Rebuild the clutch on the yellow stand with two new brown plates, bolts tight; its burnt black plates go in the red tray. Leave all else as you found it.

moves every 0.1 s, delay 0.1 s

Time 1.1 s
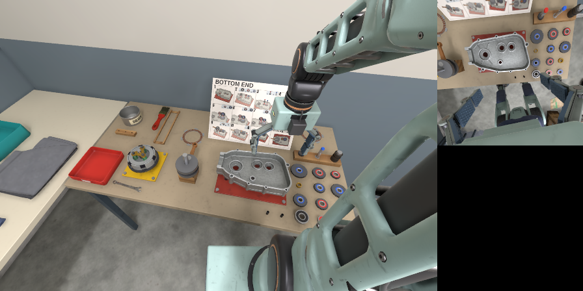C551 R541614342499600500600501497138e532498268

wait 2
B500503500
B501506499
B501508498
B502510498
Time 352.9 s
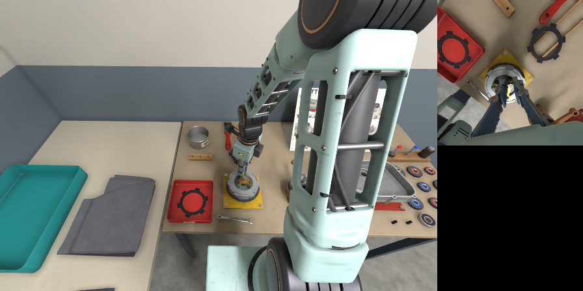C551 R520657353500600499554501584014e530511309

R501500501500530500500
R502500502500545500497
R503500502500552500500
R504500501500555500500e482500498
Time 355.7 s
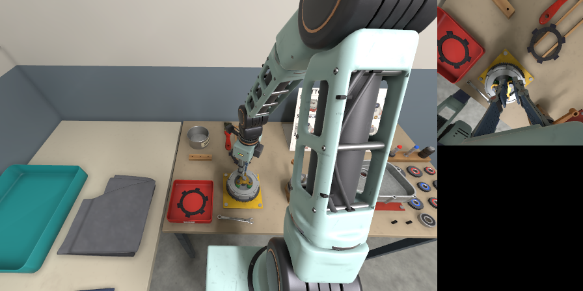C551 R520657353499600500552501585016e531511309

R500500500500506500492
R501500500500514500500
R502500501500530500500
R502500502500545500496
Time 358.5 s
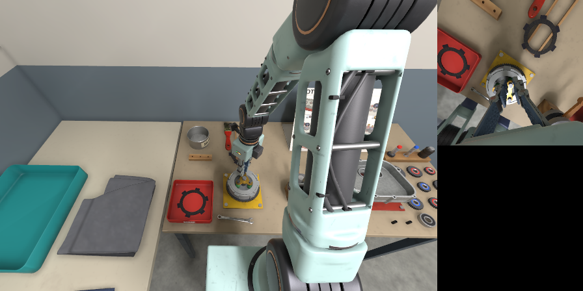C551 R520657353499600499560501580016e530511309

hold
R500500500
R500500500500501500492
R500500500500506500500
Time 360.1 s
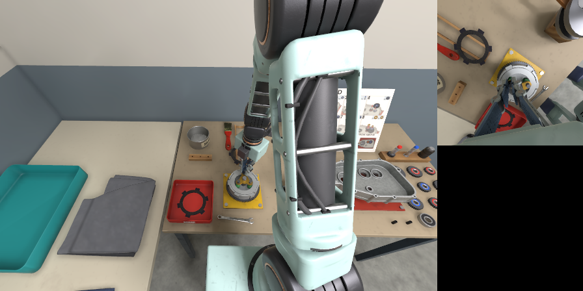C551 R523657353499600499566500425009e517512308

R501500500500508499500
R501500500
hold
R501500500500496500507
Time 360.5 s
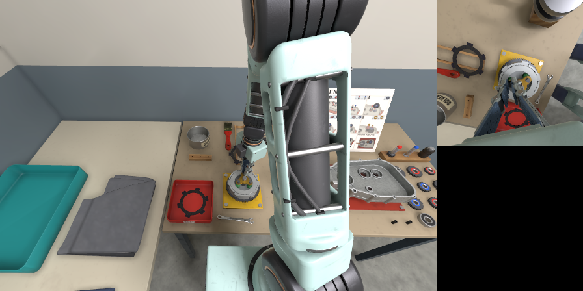C551 R523657353499600500547500412009e514512308

R500500501500481500500
R499500502500463500500
R498500502500450500500
R497500502500444500500
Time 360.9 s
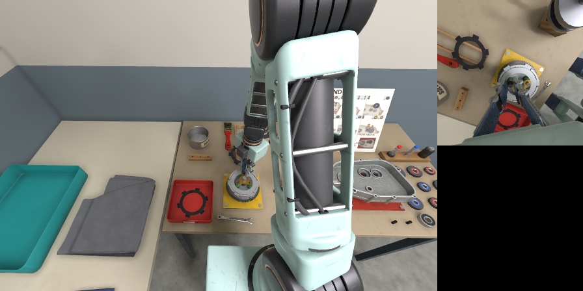C551 R523657353499600499570500428016e517512308

R496500501500442500500
R496500500500442500500
R496500500500442500500e512500500
R497500499500442500500e512500500
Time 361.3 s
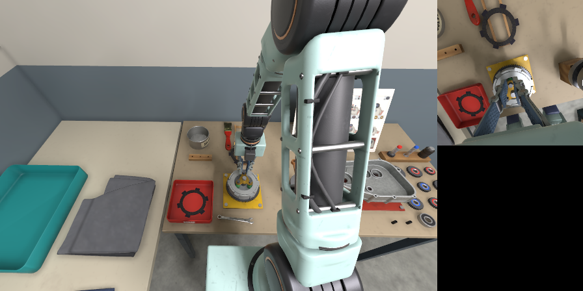C551 R521657353500600499598501518016e524511309

R497500498500443500500
R498500497500445501500
R499500498500466500500
R499500500500489500500
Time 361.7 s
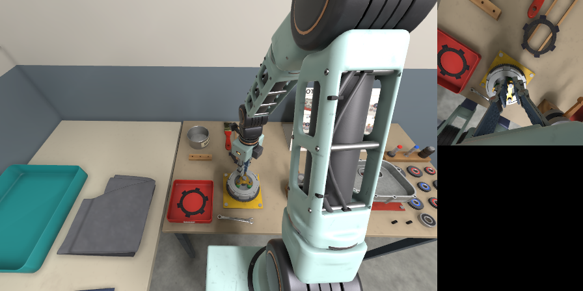C551 R520657353499600500555501583016e530511309

hold
hold
R501500500500506500492
R501500500500514500500
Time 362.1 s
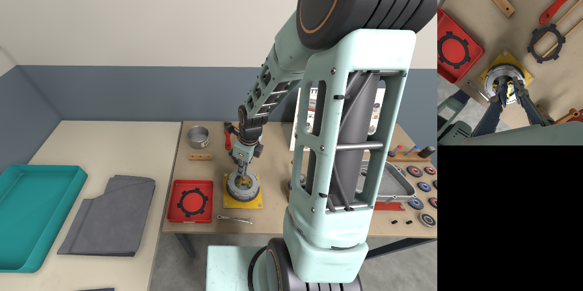C551 R520657353499600499552501585016e530511309

R501500501500530500500
R502500502500545500500
R503500502500553500497
R503500502500555500500
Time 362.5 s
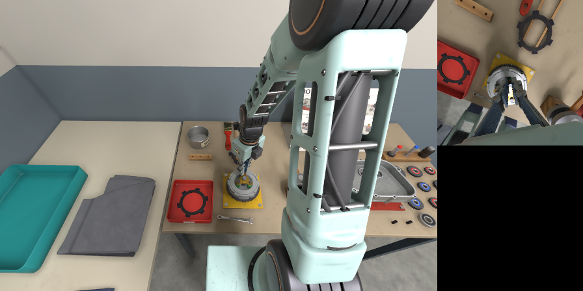C551 R520657353499600499583501556009e527511309

R504500501500555500500
R504500500500556499500
R504499499499555499500
R504499499500554499500
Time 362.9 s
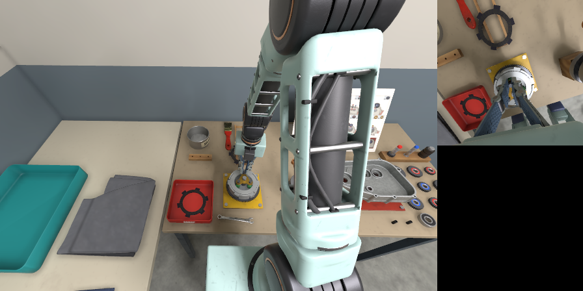C551 R522657353499600499597501476009e521511309

R503499498500551499500
R503499498500543500500
R502499499500526500500
R501499499500509499500
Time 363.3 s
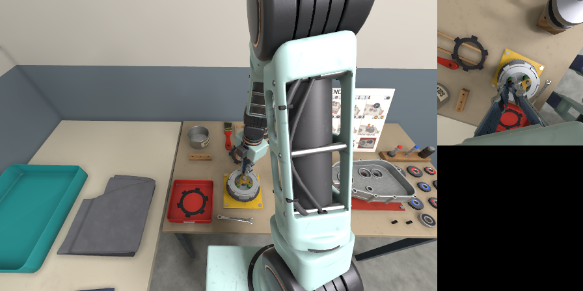C551 R523657353499600499555500416009e515512308

R501499500
hold
R501499500500496500507
R500499501500481500500
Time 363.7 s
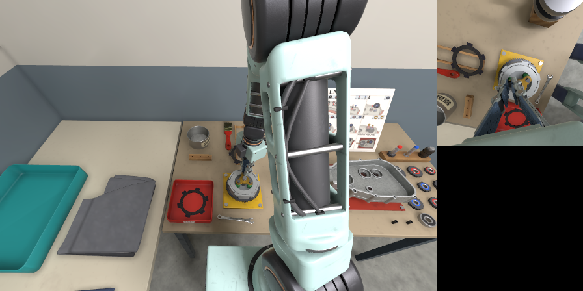C551 R523657352499600499547500412009e514512308

R499499502500463500500
R498500502500450500500
R497501502500444500500
R497500501500442500500
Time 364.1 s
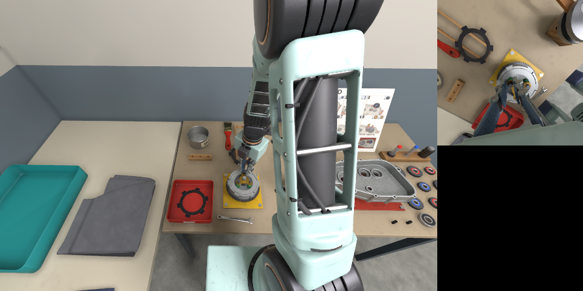C551 R522657353499600499588500453016e520511309

R496500500500442500500
R496500500500441500500
R496500499500442501500
R497500498500442501500
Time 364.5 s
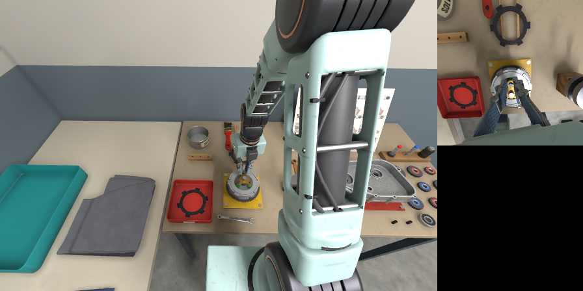C551 R521657353500600499596500528016e525511309

R498500497500446500500
R499500498500466500500
hold
R500500500500499500500
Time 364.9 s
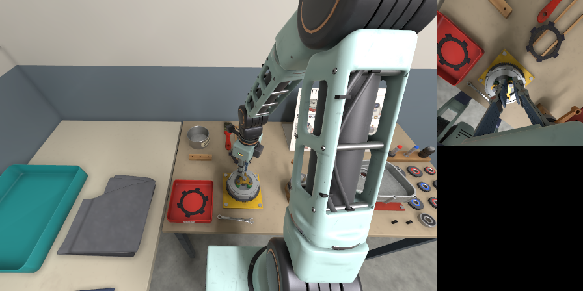C551 R520657353499600499553501585016e531511309

hold
R500500500500501500492
R500500500500506500500
R501500501500514500500
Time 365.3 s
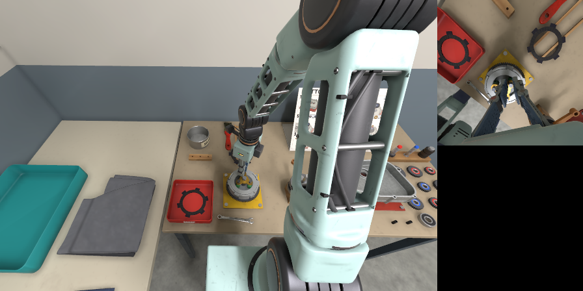C551 R520657353499600499553501585011e531511309

R501500502500530500497
R502500502500545500500
R503500502500552500500
R503500502500555500500e481500499
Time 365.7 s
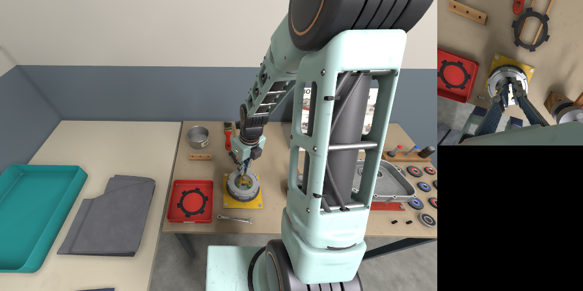C551 R521657353499600499593501538009e526511309

R504500501500555499500
R504500500500555499500
R504500499500555499500
R504500499500555500500
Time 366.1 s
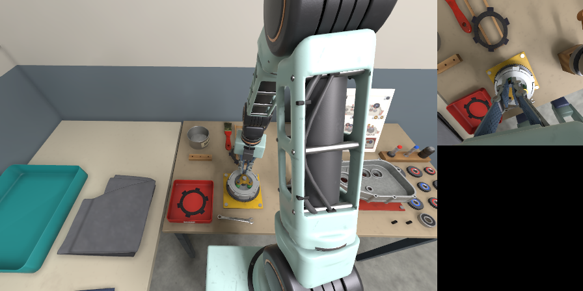C551 R522657353499600499594501466009e520511309

R503500498500550500500
R503500498500544499500
R502500499500526499500
hold
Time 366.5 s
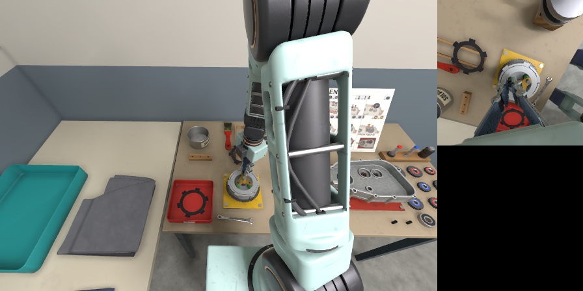C551 R523657353499600500550500414009e515512308

hold
R500500501500481499507
R500500502500461499500
R498500502500449500500
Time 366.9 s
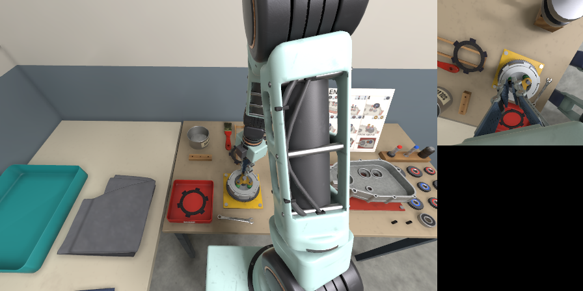C551 R523657353500600500563500422013e514512308

R497500502500444500500
R496500501500442500500
R496500500500441500500
R497500500500441500500
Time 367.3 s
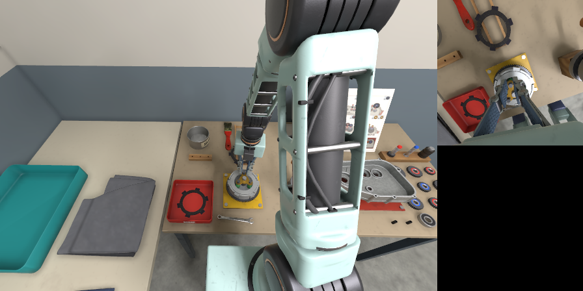C551 R521657353500600500600500495016e521511309

R497500499499442500500
R497500498499442500500
R497500497500446501500
R498500498500466501500
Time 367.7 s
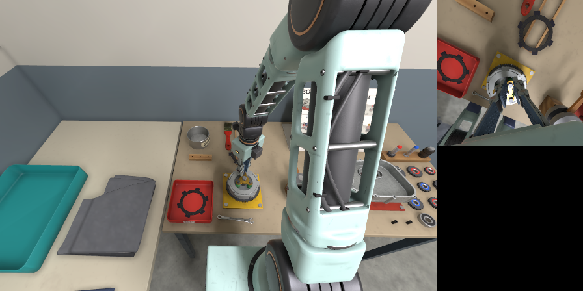C551 R520657353500600499568501573016e528511309

R500500500500488500500
hold
R500500500
R500500500500501500492
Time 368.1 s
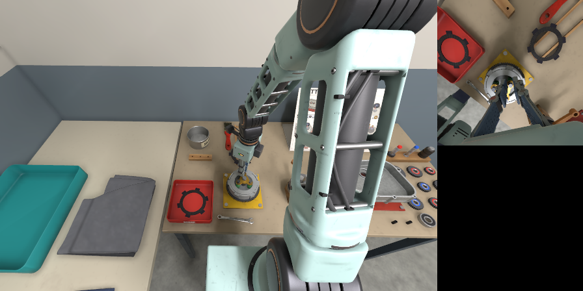C551 R520657353500600499552501585016e530511310

R500500500500506500500
R500500500500514500500
R501500501500530500497
R502500502500545500500
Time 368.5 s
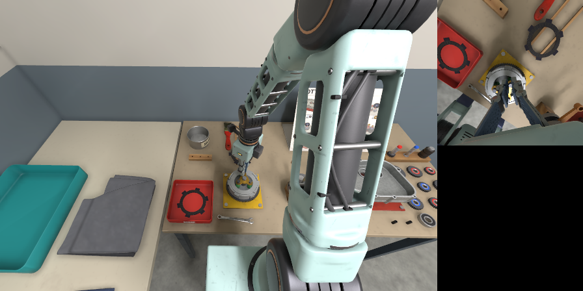C551 R520657353499600499571501571009e528511309

R503500502500553500500
R503500501500554500500
R504500501500555499500
R504500500500556499500
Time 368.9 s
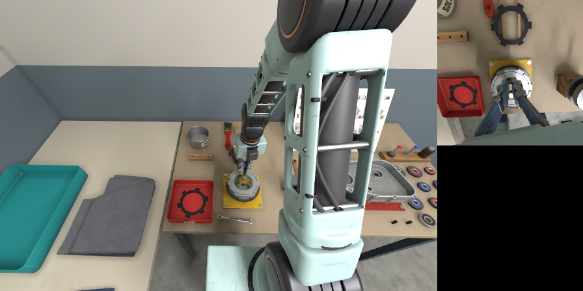C551 R521657353499600499600501508009e524511309

R504500499500556499500
R504500498500555500500
R503500498500551499500
R502500498500543499500
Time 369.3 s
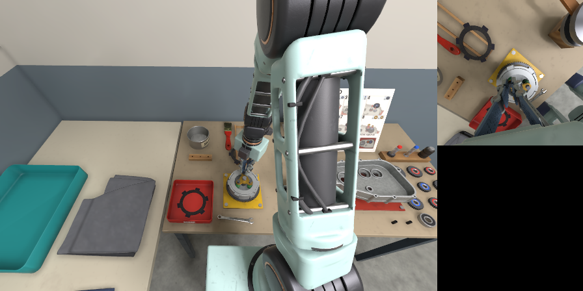C551 R522657353499600499573501432009e518512309

R502500499500526499500
hold
hold
hold
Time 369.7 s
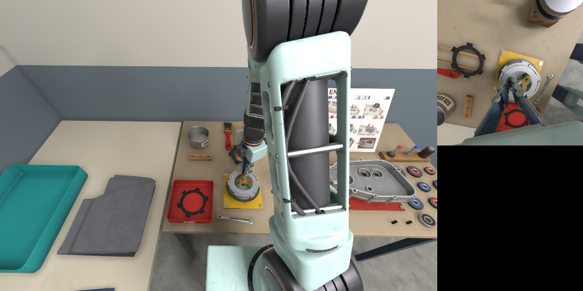C551 R523657353499600499547500412009e514512308

R500500501500481500507
R499500502500461500500
R498500502500449500500
R497500502500444500500
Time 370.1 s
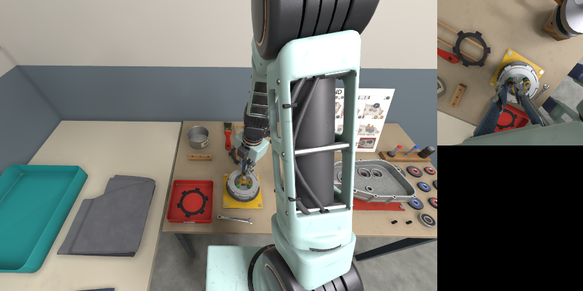C551 R522657353499600499576500435016e517512308

R497500501500441500500
R496500501500442500500
R496499500500442500500
R496499499500442500500e512499500
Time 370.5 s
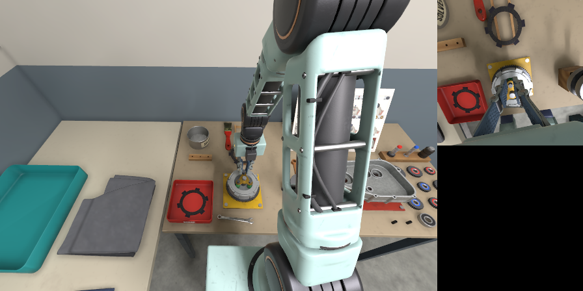C551 R521657354500600499599500517016e523511309

R497500497500443501500e513500500
R497501497500447501500
R499500498500466500500
hold
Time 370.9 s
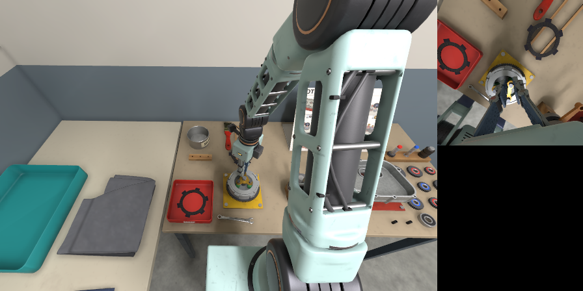C551 R520657353499600499556501583016e529511309

R500500500500498500500
hold
hold
R500500500500507500492
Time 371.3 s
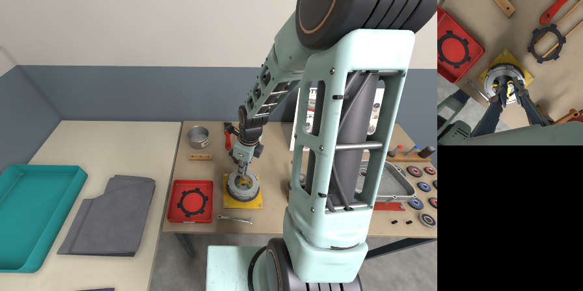C551 R520657352499600499552501586016e530511309

R501500501500515500500
R501500502500530500500
R502500502500545500500
R503500502500552500497
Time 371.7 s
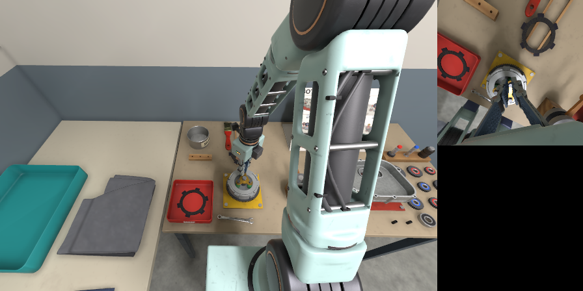C551 R520657353499600499577501564009e528511309

R503500501500555500500
R504500501500556499500
R504500500499555499500
R504500499500554500500
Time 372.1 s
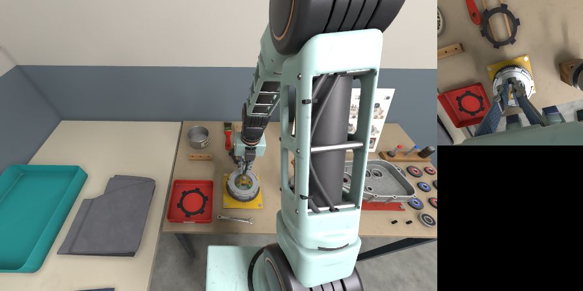C551 R522657353499600499599501486009e522511309

R504500498500554499500
R503500498500551499500
R503500498500543499500
R502500499500526499500
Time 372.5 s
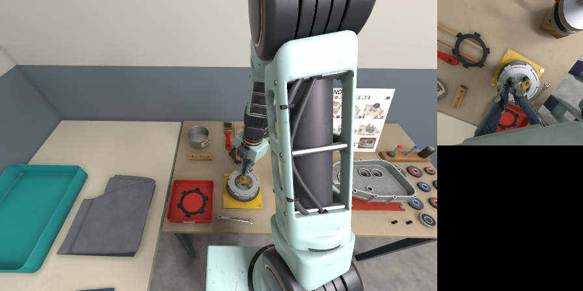C551 R523657353499600499555500416009e515512308

hold
hold
R501500500500499500500
hold
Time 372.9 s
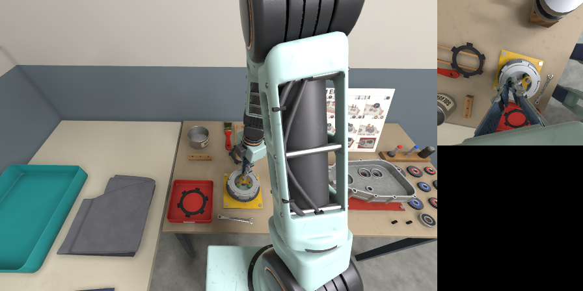C551 R523657353499600499547500412009e514512308

hold
R500500501500481500507
R499500502500461500500
R498500502500449500500
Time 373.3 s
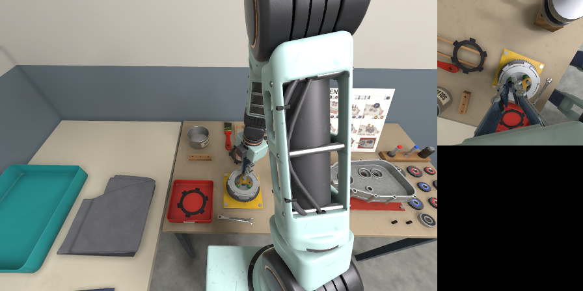C551 R523657353499600499569500428016e516512308

R497500502500444500500
R497500501500441500500
R497500501500441500500
R496500500500441500500
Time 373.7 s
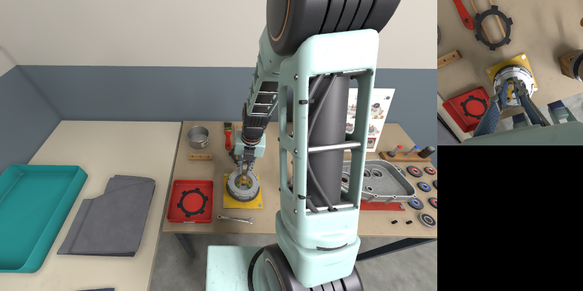C551 R521657353500600499600500506016e523511309

R496500499500441500500
R497500498500442501500
R498500497500447501500
R499500498500467500500
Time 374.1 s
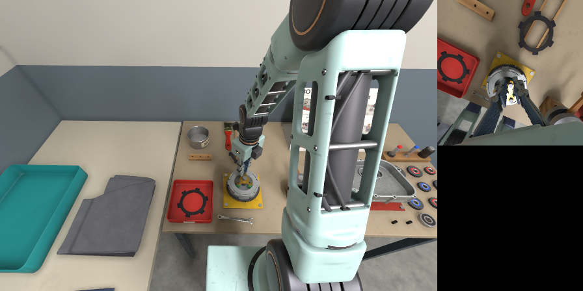C551 R520657353499600499568501574016e528511310

R499500500500489500500
hold
R500500500
R500500500500501500492
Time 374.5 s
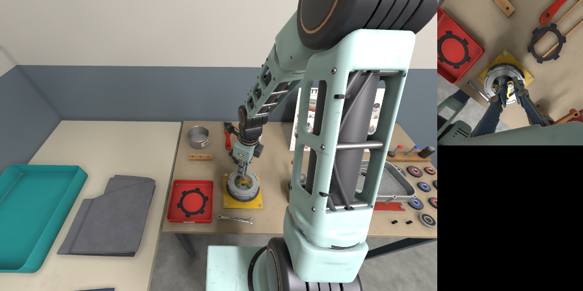C551 R520657353499600499552501585016e530511310

R500500500500506500500
R501500500500514500500
R502500501500530500500
R502500502500545500497
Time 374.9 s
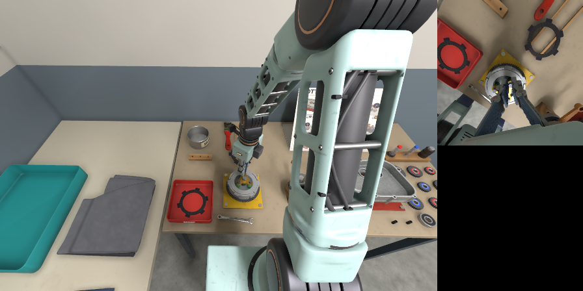C551 R520657353499600499565501576009e530511310

R503500502500552500500
R503499501500555499500
R504499500500555499500
R504499500500555499500
